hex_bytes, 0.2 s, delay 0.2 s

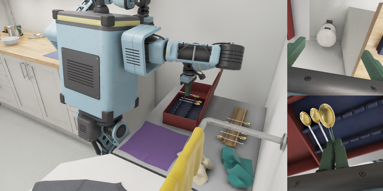R 235 620 1075, 1 100 0, -58 0 -81, 4. L -8 363 1338, 0 100 0, -83 0 56, 110. Base. Camera 750, -1 50 86, 100 2 0

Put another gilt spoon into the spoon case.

8047FD8B57FB800799F73800800800800800800000800800800
